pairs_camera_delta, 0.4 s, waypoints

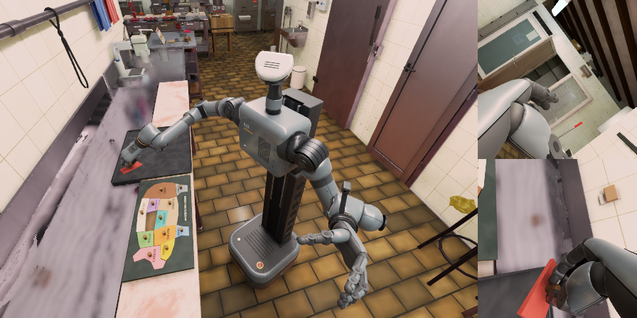R -561 24 1149, -42 47 78, -63 48 -62, 6, tips 17 35 124, 25 59 124, 6 58 125, -14 43 56. L 164 203 430, -88 17 -44, -46 -49 74, 96, tips 17 13 122, 29 -106 123, 6 -107 125, -18 -107 121. Base. Camera 874, -1 -75 -66

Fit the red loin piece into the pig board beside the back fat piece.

R: position x=+44 y=+57 z=-66 rotation rx=-0.4 ry=-10.8 rz=-9.7 grip=-6 thumb thumb_x=+0 thumb_y=+9 thumb_z=-3 index index_x=+0 index_y=-4 index_z=-1 middle middle_x=+0 middle_y=-6 middle_z=-2 ring ring_x=+0 ring_y=+0 ring_z=+0 | L: position x=+0 y=+0 z=+0 | base forward=+0 left=+0 turn_left=+0.0
